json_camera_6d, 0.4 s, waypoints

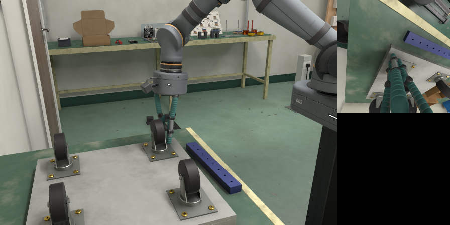R -6 76 892, -6 97 24, 100 8 -6, 14. Base. Camera 1215, -2 -93 -36
{"arm": {"position": [-0.006, 0.076, 0.892], "rotation": [0.073, -0.235, 0.969, 0.996, 0.076, -0.057], "gripper": 0.014}, "base": [0.000, 0.000, 0.000]}

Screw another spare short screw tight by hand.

{"arm": {"position": [-0.002, 0.078, 0.887], "rotation": [0.739, -0.137, 0.660, 0.664, 0.320, -0.676], "gripper": 0.000}, "base": [0.000, -0.001, 0.000]}
